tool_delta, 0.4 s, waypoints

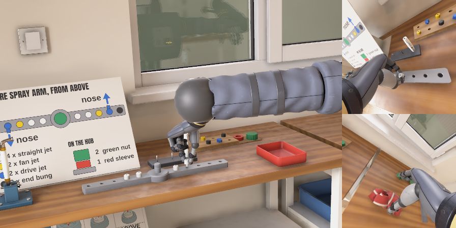R 660 263 1505, 0 100 0, -18 0 98, 96, tips 15 -12 123, 21 106 124, 4 106 125, -13 107 122, -28 104 102. L 20 470 1328, 0 100 0, 72 0 -70, 3, tips 15 -34 124, 16 -60 126, 7 -45 63, -10 -43 56, -22 -42 51. Base. Camera 1314, -1 24 97, 100 6 0

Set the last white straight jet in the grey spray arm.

R500500500 L500500513500500500497t501488496i502512496m500500500r500500500l501501500 B500500500
